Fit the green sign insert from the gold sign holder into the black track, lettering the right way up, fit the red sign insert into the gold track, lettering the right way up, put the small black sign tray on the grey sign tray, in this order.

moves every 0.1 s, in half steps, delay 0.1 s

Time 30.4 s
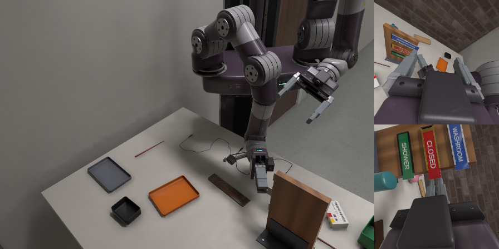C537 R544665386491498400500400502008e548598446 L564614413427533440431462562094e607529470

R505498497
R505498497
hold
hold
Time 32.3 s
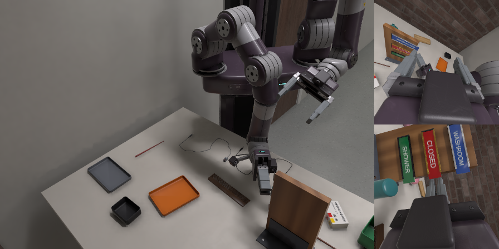C537 R543665386491499400500400501008e547598445 L565614413427533440431462562094e607529470

R419514536522512482500
R403518530530522472500
R394522523532530464540
R391524521529536459540
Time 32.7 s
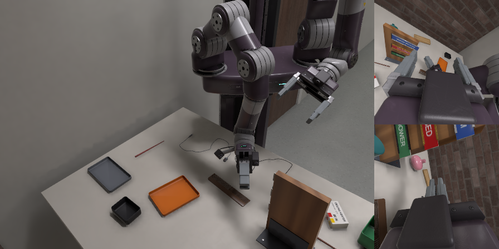C537 R529668393484514402486402488008e541592444 L564614413427533440432462562094e607529470

R391524521525540456540
R394522523519542455540
R397520524514544454540
R401518522509546454515
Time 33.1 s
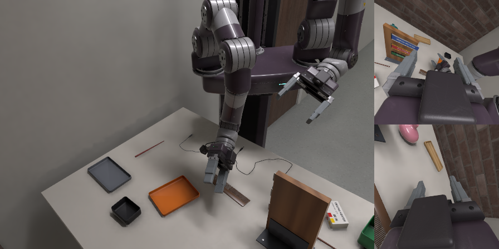C537 R503674398466541416447417481089e522581439 L564614413427533440432462562094e607529470

R405518521505548455500
R408518522501548457500
R409516521497548457500
R409514521492548458500
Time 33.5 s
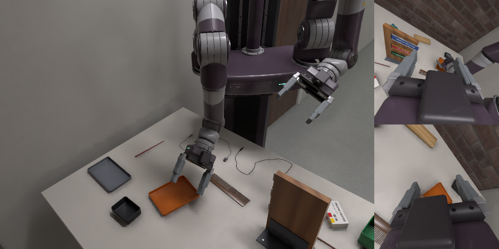C537 R482678402456557431419441504094e505576439 L564614413427533440432462562094e607529470

R409514521491548459500
R411514520487548461500
R413512519486548462500
R411512520483546461500
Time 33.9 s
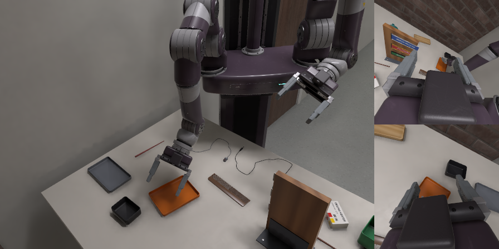C537 R462682406452566442413470539094e488575442 L564614413427533440431462562094e607529470

R415512518481544462500
R434508515485534472500
R458504512489522483500
R480500505495510492500
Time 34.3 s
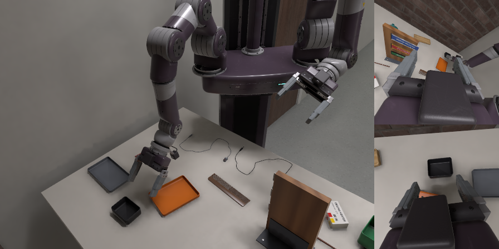C537 R446684409453570447422496563094e478575447 L564614413427533440431462562094e607529470

R497498502
hold
hold
hold
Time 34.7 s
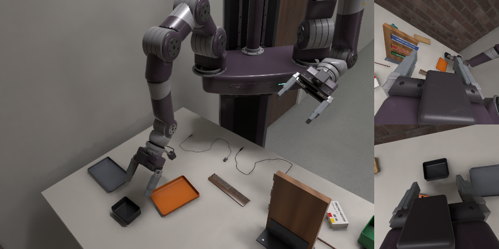C537 R444685409453571447425500566094e476575448 L564614413427533440431462562094e607529470

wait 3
R504496502
hold
R503498501
hold
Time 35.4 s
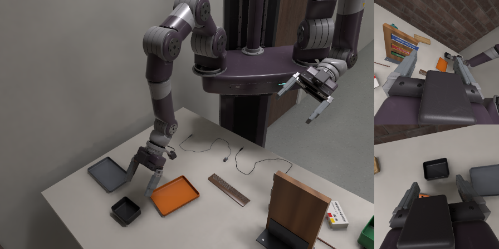C537 R444685409453571447425500566094e476575448 L564614413427533440431462562094e607529470

R501498502
R495500496
R485506483
R474512469
R465516458
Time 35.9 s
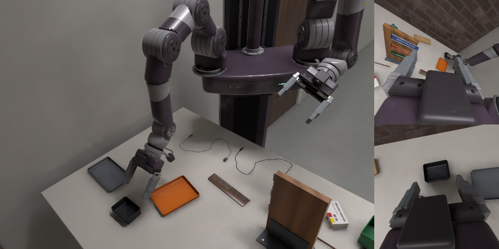C537 R441687405453571447425500566094e475578446 L564614413427533440431462562094e607529470

R462520458
R467522462498500501500
R477524474
R491526489
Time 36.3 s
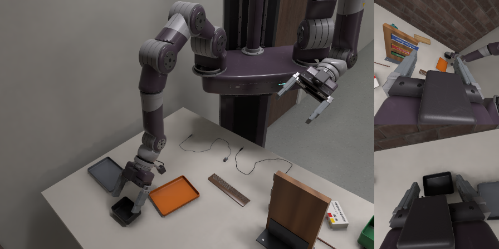C537 R433692397453571447425500566094e472585444 L564614413427534440431462562094e607529470

R500524500
R502516503
R502508503
hold
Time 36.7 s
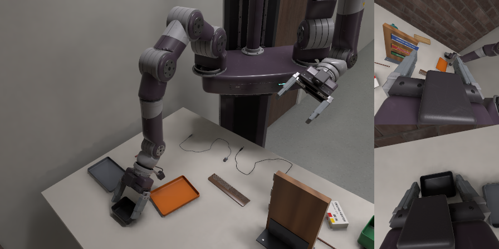C537 R433697396453571447425500566094e472589443 L564614413427533440431462562094e607529470

hold
R501498502500500500460
R501498502500500500460
R501498502500500500460
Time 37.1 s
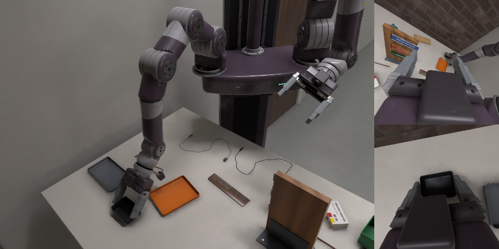C537 R433697396453571447425500566084e472590443 L564614413427533440431462562094e607529470

R501498502500500500490
R501498502500500500490
R501498502500500500490
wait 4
R502478503
R501456506
R494442518
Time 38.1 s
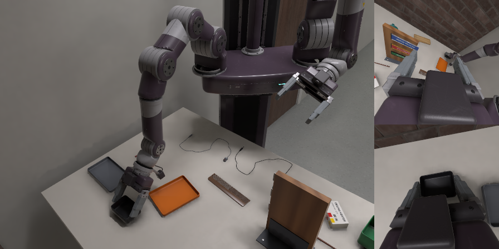C537 R433692397453571447425500566084e472585444 L564614413427533440431462562094e607529470

R487440536500502500500
R476460564500504500500
R464484590500504500500
R459496601500504500500
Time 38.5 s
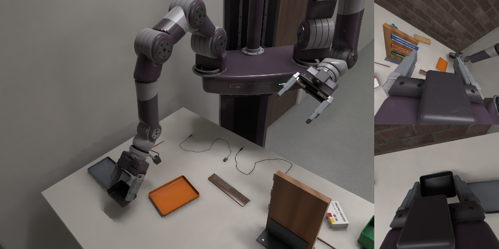C537 R429684407453571448426500567084e469577449 L564614413427533440432462562094e607529470

R460496603498504501500
R460496603498506501500
R464496598
R472496576500504500500
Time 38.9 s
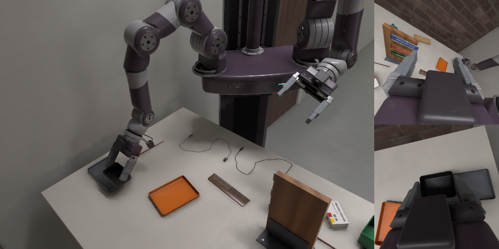C537 R420684429451570448428501570084e460575464 L564614413427533440431462562094e607529470

R482496551
R491498524
R498498508
hold
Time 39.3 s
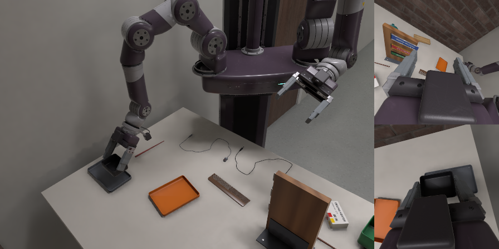C537 R417684439450570449429501570084e455575473 L564614413427533440431462562094e607529470

hold
hold
R482500509501500502500
R461506517
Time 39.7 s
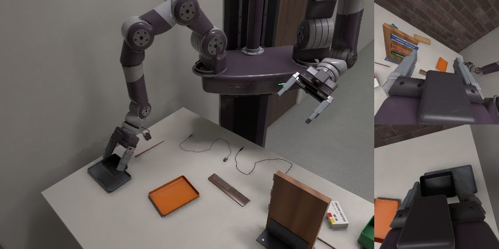C537 R416684439450570449429501570084e455575473 L564614413427533440431462562094e607529470

R455522519
R464534518502502499500
R480540510
R496538505
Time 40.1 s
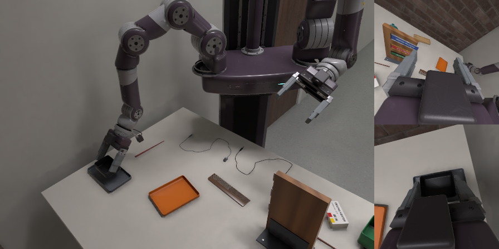C537 R407691443450571450429500571084e450583477 L564614413427533440431462562094e607529470

R504526502
R503514501
R503508501
R503504501
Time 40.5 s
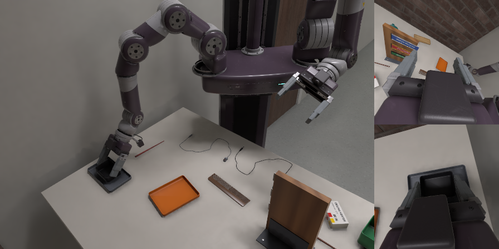C537 R407696443450571450430500571084e449587476 L564614413427533440431462562094e607529470

hold
R504502502
hold
hold
R501498502500500500500
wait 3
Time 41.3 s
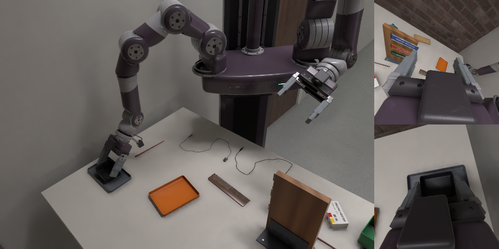C537 R407696443450571450430500571084e449587477 L564614413427533440431462562094e607529470

R503498501500500500510
hold
hold
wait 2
R503490501
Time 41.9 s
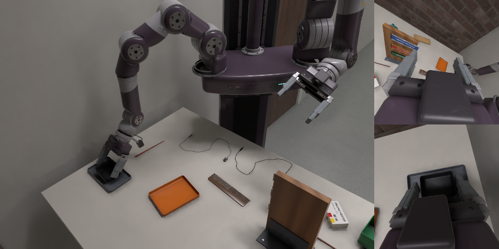C537 R407696443450571450430500571094e449587477 L564614413427533440431462562094e607529470

R503476501
R505458504
R510440508
R517426516
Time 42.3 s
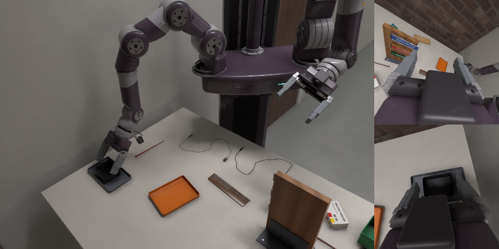C537 R408690443450571450430500571094e450583477 L564614413427533440431462562094e607529470

R523416521
R520428521
R514450515
R507472507
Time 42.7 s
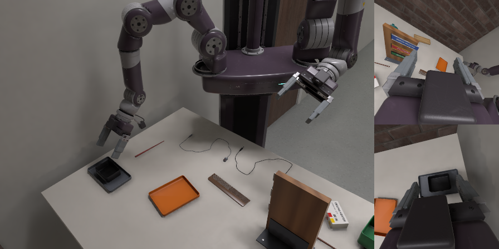C537 R412673447450571450430500571094e455565481 L564614413427533440431462562094e607529470

hold
hold
hold
hold
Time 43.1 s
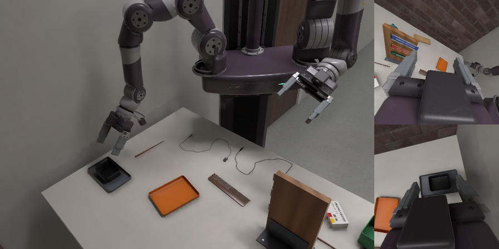C537 R412672448450571450430500571094e456564481 L564614413427533440431462562094e607529470

hold
hold
hold
hold
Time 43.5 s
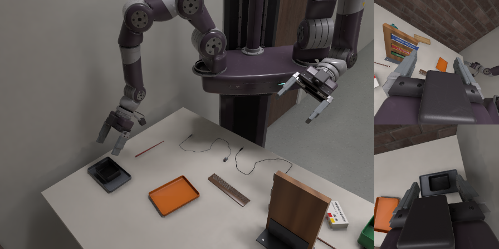C537 R412672448450571450430500571094e456564481 L564614413427533440431462562094e607529470

hold
hold
hold
hold
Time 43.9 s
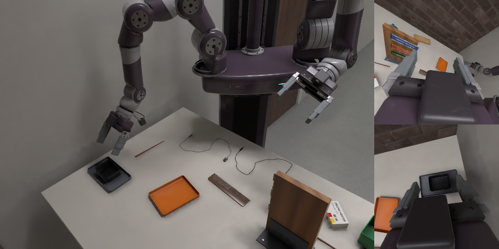C537 R412672448450571450430500571094e456564481 L564614413427533440431462562094e607529470

done
